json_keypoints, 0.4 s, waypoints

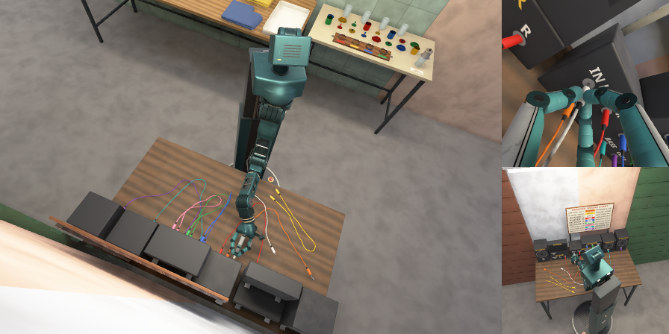R 595 -149 107, 84 -42 -35, -23 -85 47, 4, tips 0 -13 151, 5 3 148, -12 7 152. Base. Camera 807 -231 1374, -46 12 -88, 6 99 11
{"arm": {"points": [495.2, -98.5, 149.2, 598.3, -138.9, 101.5, 592.6, -159.7, 112.9], "thumb": [0.0, -12.8, 151.4], "index": [4.7, 2.7, 148.3], "middle": [-11.5, 6.7, 152.0]}, "base": [0.0, 0.0, 0.000]}

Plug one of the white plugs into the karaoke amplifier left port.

{"arm": {"points": [500.3, -101.0, 149.0, 603.1, -142.6, 101.9, 598.0, -160.9, 112.0], "thumb": [0.0, 4.7, 141.4], "index": [-11.3, -6.8, 135.8], "middle": [11.0, -4.9, 136.4]}}
